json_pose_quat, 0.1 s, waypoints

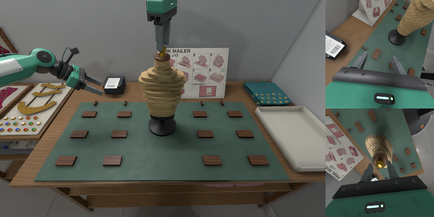R 619 3 1224, 1 0 -100, -93 37 0, 42. L 662 288 1018, 24 -66 -71, -93 -37 4, 72. Base. Head 0 44. Camera 138 3 1397, 72 0 -70, 0 -100 0
{"right": {"position": [0.619, 0.003, 1.224], "rotation": [0.003, -0.560, 0.828, 0.000], "gripper": 0.042}, "left": {"position": [0.662, 0.288, 1.018], "rotation": [0.229, 0.770, -0.511, 0.305], "gripper": 0.072}, "base": [0.000, 0.000, 0.000], "head": [0.003, 0.766]}

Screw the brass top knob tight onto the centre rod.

{"right": {"position": [0.619, -0.020, 1.239]}, "left": {"rotation": [0.229, 0.770, -0.515, 0.299]}, "head": [0.006, 0.767]}
